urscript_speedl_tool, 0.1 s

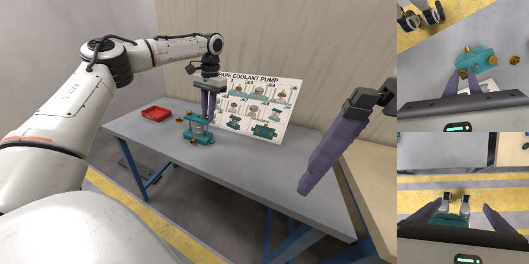R 204 165 66, 0 100 0, 78 0 -63, 128. L 41 270 509, 0 100 0, -70 0 72, 25. Base. Camera 407, 0 57 82, 100 0 0

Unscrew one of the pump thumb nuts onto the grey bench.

speedl(in_tool([0.000, 0.000, 0.000, 0.00, 0.00, 0.00]), a=5) # right
rq_move(0) # right
speedl(in_tool([0.000, 0.000, 0.000, 0.00, 0.00, 0.00]), a=5) # left
rq_move(227) # left
set_base([0.000, 0.000, 0.00])
